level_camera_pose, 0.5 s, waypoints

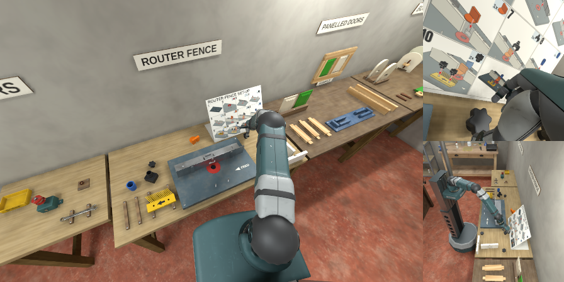R 251 871 775, -1 100 0, 17 0 99, 38, tips 15 10 124, 15 83 125, 6 44 74. Base. Camera 925, 0 78 62, 100 0 0
R563718444499600500517500599038t500500500i500500500m500500500 B500500500

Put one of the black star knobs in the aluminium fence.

R563723444499600500517500599039
